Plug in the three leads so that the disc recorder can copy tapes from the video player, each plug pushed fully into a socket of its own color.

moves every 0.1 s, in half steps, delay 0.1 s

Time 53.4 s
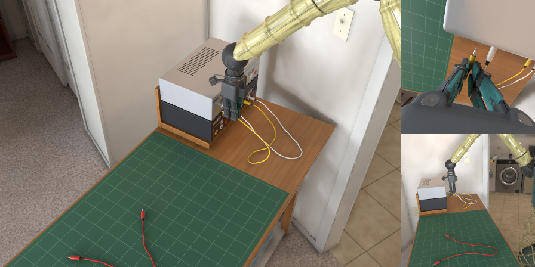C543 R533737527500600500555500583011e610597483

hold
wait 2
R498500498
R494500497
R491502496
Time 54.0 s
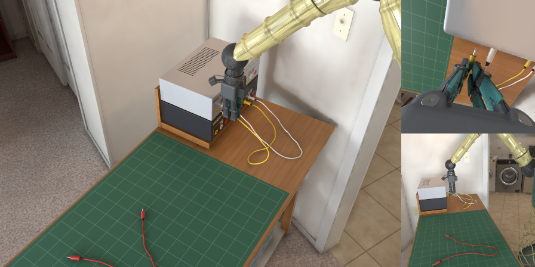C543 R532738527500600500555500583011e610598483

R490502498
R491500502
R491498504
R491498506
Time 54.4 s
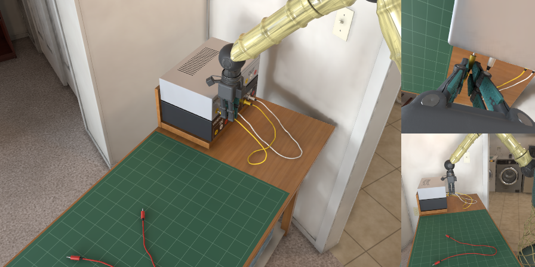C543 R530738527500600500555500583011e608599483

R491498506
R491498504500500502500
R489498504
R489498506
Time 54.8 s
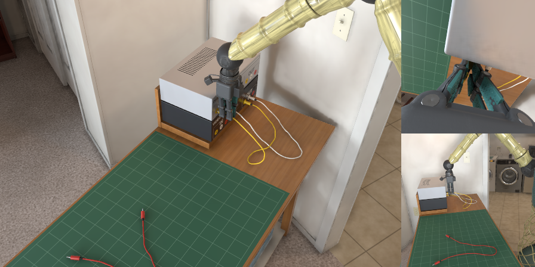C543 R529738528500600499555500583011e607600484

R489498506
R486498508
R484498509
R484498509
